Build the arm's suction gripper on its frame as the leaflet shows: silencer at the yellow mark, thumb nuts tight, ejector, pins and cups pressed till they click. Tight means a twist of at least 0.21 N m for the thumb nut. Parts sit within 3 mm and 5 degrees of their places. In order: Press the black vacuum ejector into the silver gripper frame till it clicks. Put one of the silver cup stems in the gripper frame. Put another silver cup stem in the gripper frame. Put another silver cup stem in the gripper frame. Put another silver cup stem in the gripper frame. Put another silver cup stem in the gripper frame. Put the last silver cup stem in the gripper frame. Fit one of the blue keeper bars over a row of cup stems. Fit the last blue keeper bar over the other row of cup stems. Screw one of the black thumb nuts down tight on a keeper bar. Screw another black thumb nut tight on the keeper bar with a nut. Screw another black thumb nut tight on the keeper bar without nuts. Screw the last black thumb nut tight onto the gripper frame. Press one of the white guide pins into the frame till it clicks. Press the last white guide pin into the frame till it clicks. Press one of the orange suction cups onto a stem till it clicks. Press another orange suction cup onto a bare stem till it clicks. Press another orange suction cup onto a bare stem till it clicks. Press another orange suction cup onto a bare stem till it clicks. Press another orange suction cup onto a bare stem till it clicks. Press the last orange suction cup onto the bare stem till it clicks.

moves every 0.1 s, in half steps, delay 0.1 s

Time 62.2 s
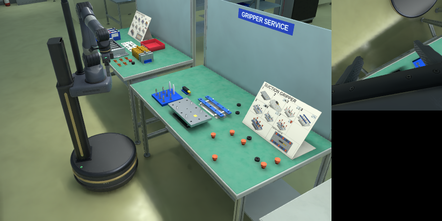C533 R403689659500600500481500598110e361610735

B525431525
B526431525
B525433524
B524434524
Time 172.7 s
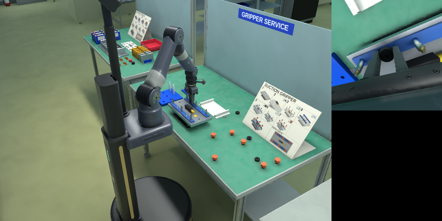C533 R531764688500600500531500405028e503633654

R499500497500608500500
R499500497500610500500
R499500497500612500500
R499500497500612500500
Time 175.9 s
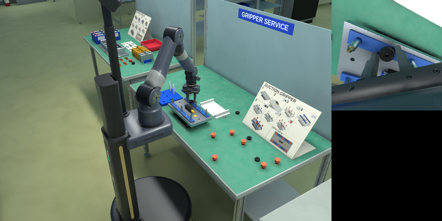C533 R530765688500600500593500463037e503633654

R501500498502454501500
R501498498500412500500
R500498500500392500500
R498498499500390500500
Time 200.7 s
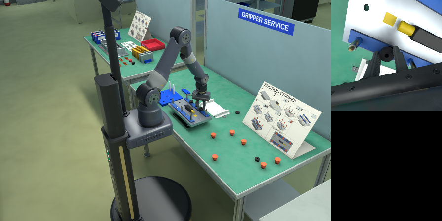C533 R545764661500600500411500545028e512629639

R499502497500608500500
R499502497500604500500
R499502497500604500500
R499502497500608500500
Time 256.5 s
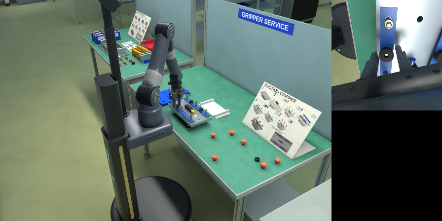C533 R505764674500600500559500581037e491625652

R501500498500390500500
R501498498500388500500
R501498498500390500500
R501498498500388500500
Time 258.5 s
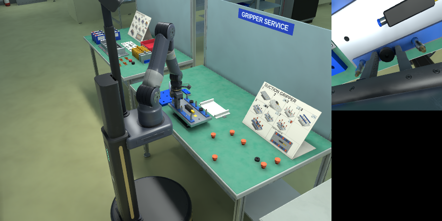C533 R505765675500600500542500409037e491625652

hold
hold
R501500498500500500463
hold
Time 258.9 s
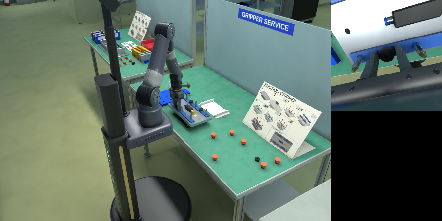C533 R505764674500600500551500414037e491625652

hold
hold
R501498498501508498500
R501500498501548498500
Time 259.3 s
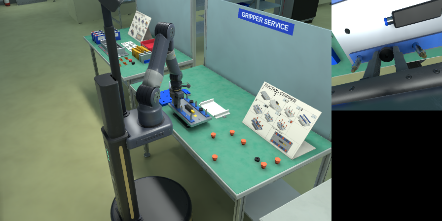C533 R505764674500600500551500414028e491625652

R501500498500590500500
R501500498500608500500
R501500498500608500500
R500500500500612500500
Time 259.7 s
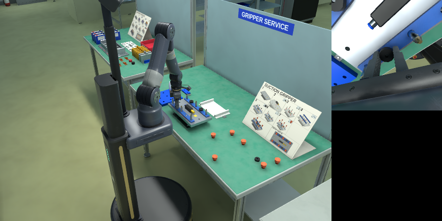C533 R505765674500600500508500400028e491625652

R500500500500610500500
R500500500500610500500
R500500500500612500500
R500500500500614500500
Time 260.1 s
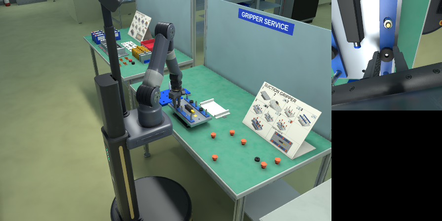C533 R505765674500600500424500435028e491625652

R500500500500612500500
R500500500500612500500
R500500500500612500500
R500500500500612500500
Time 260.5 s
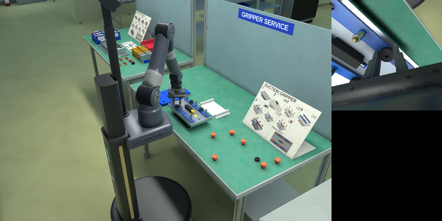C533 R505765674500600500400500503028e491625652

R500500500500612500500
R500500500501612498500
R501500498501612498500
R501500498500610500500
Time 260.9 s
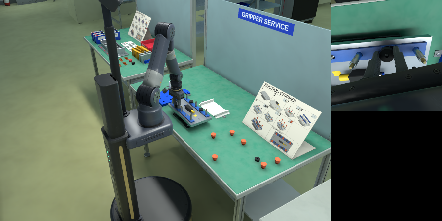C533 R505765674500600500445500584028e491625652

R501500498500612500500
R501500498500612500500
R501500498500612500500
R501500498500610500500
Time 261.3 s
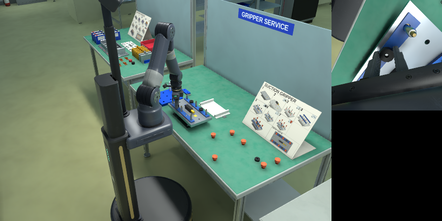C533 R505765674500600500527500596028e491625652

R501500498500612500500
R501500498500612500500
R501500498500612500500
R501500498500612500500
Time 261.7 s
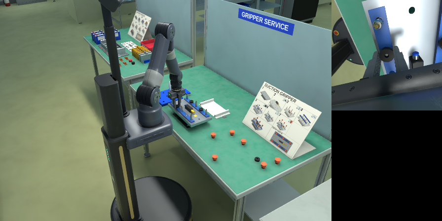C533 R505765674500600500589500545028e491625652

R501500498500604500500
R501500498500566500500
hold
R501498498500504500500
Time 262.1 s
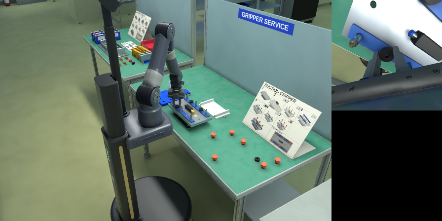C533 R505765674500600500597500477028e491625652

hold
hold
R501498498500500500510
R501498498500500500509
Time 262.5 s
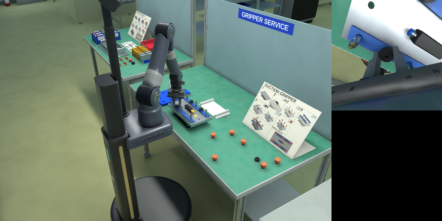C533 R505765674500600500597500475028e491625652

hold
hold
R501500498500492500500
R501500498500452500500
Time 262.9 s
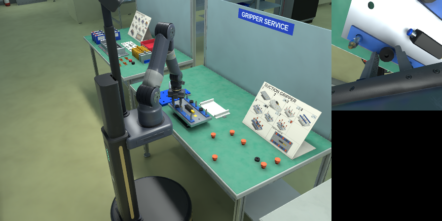C533 R505765674500600500597500475037e491625652

R499500497500412500500
R499500497500392500500
R501500498500388500500
R500498500500388500500
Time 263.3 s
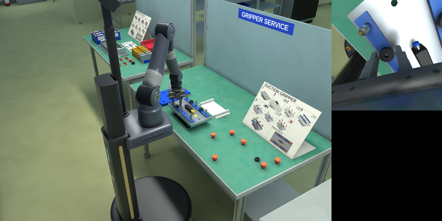C533 R505765674500600500595500530037e491625652

R498498499500390500500
R499498497500390500500
R501500498500390500500
R501500498500390500500
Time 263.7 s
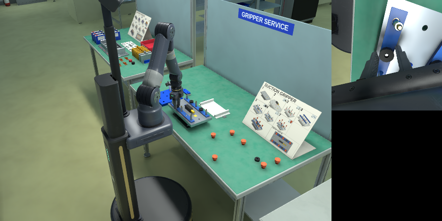C533 R505765675500600500550500587037e491625652

R501500498500388500500
R501498498500386500500
R501498498500388500500
R499498497500388500500
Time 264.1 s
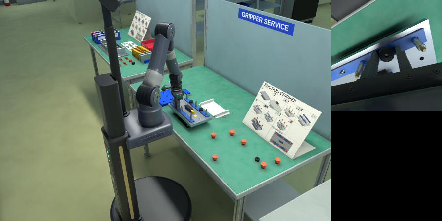C533 R505765675500600500458500591037e491625652

R499500497500388500500
R501500498500390500500
R501500498500390500500
R501498498500392500500
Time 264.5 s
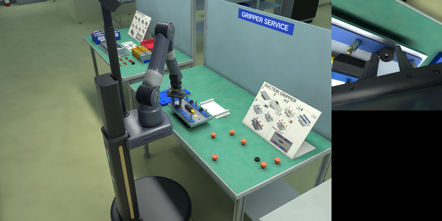C533 R505765674500600500404500528037e491625652

R501498498500390500500
R501500498500390500500
R501500498500390500500
R501498498500386500500
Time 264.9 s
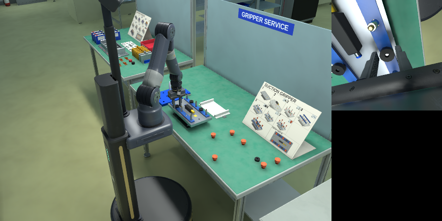C533 R505765674500600500409500458037e491625652

R499498497500388500500
R498500499501390498500
R500500500501390498500
R501498498500388500500
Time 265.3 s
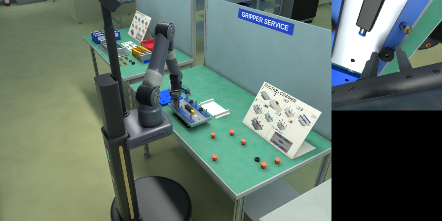C533 R505765674500600500482500402037e491625652

R501498498500394500500
R501500498500438500500
R499500497500478500500
hold
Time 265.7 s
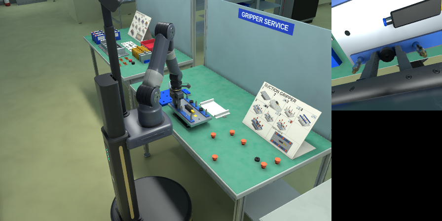C533 R505765675500600500550500413037e491625652

hold
R501498498500500500463
hold
hold
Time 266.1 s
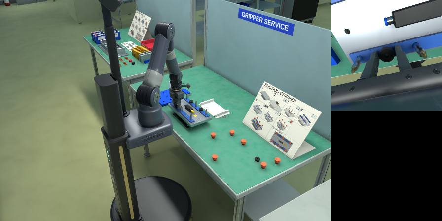C533 R505765674500600500551500414032e491625652

hold
R501500498500508500500
R501500498500546500500
R501500498500586500500
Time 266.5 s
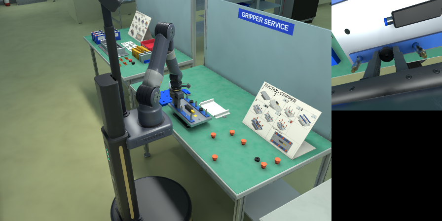C533 R505765674500600500551500414028e491625652

R501500498500604500500
R501500498500606500500
R500500500500606500500
R500500500500608500500
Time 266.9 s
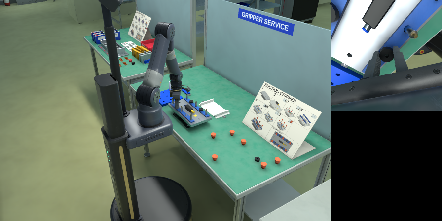C533 R505765674500600500480500402028e491625652

R500500500500608500500
R500500500500608500500
R500500500500608500500
R500500500500608500500
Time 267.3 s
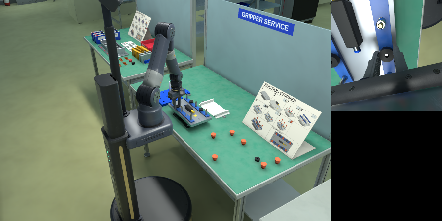C533 R505765674500600500421500439028e491625652

R500500500500608500500
R500500500500608500500
R500500500500608500500
R500500500500606500500
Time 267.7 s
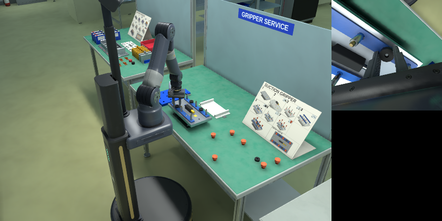C533 R505765674500600500404500527028e491625652

R500500500500606500500
R500500500500608500500
R501500498500610500500
R501500498500608500500
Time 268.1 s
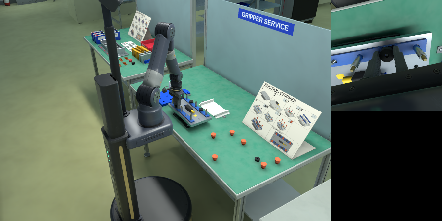C533 R505765674500600500453500588028e491626652

R501500498501608498500
R501500498501608498500
R501500498500608500500
R500500500502606501500
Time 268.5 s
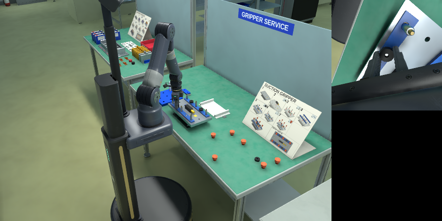C533 R505765674500600500532500595027e491625652

R500500500502608501500
R500500500502604501500
R500500500502566501500
R501500498500526500500
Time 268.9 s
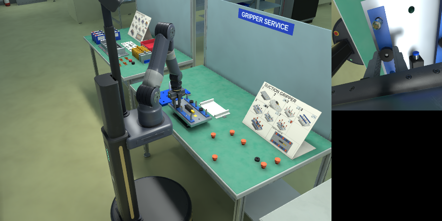C533 R505765674500600500589500545026e491626652

hold
hold
R501500498500504500517
hold
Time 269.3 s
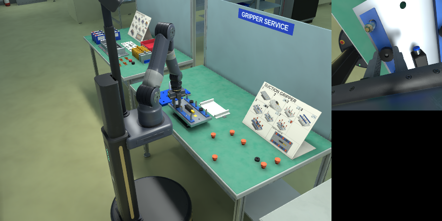C533 R505765674500600500593500536026e491626652

hold
hold
hold
hold
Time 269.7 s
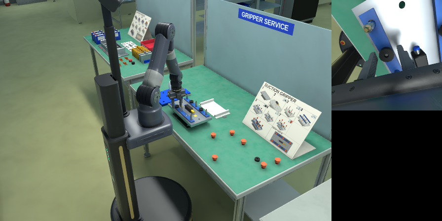C533 R505765674500600500594500534043e491626652

R504468495500496500500
R511436487500492500500
R526422467502484501500
R540428450500476500500
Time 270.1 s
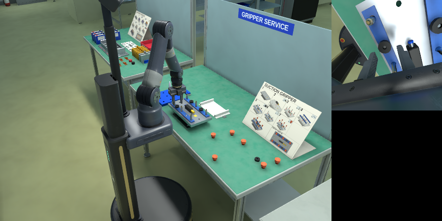C533 R507756672500600500592500539043e489621646

R556444437500468500500
R565462427500462500500
R569478422498458499500
R570488420498458499500
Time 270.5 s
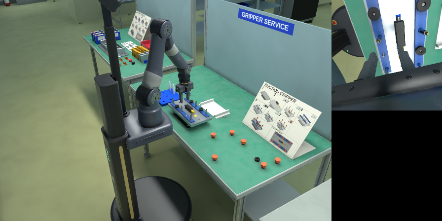C533 R518745660500600501582500557043e487614629

R572496421498458499500
R572504419499456497500
R572510419499456497500
R572512421498458499500
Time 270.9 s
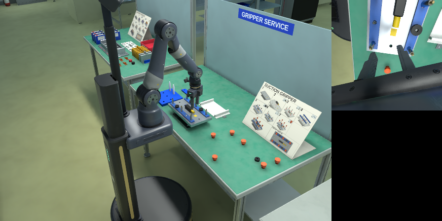C533 R535744641500600501556499583043e493614621

R574514420498456499500
R572516421498456499500
R572518421498458499500
R572520419498458499500
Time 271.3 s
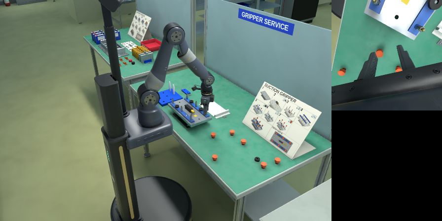C533 R550747624500600500527500596043e503617615

R572522421501458498500
R572522421501456498500
R570520420498458499500
R569520422498460499500
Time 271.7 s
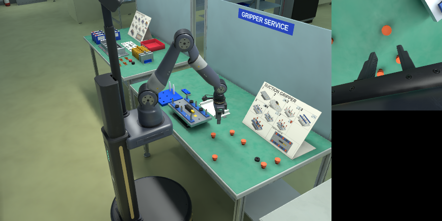C533 R564751608500600501499499600043e515624607

R572522421498458499500
R571522423499458497500
R568522424499458497500
R569524422498458499500
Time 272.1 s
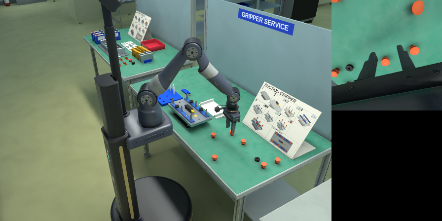C533 R581757589500600501464499593043e526632598

R568526426498460499500
R568528424501458498500
R566528425501460498500
R565530427498460499500
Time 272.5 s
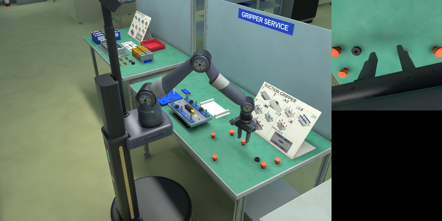C533 R595762574500600501439499579043e535645589

R564538431498462499500
R558544435499464497500
R539544454501476498500
R524540474500486500500
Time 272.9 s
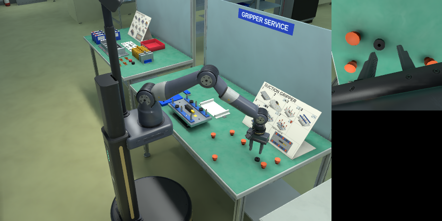C533 R610772557500600500418499557043e543662580

R510530489
R503516499499498497500
hold
R497500501
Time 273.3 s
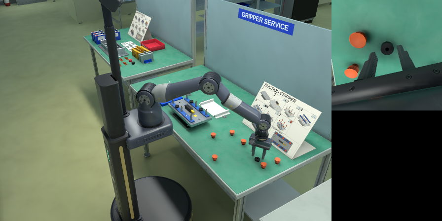C533 R612777555500600500415499553043e546670578

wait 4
R497498501
R497498503
hold
hold
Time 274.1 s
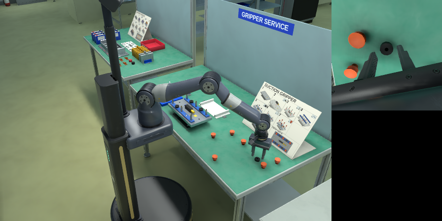C533 R612778555500600500415500553043e546670578

hold
R496520499
R497540497
R497530497
R498508499
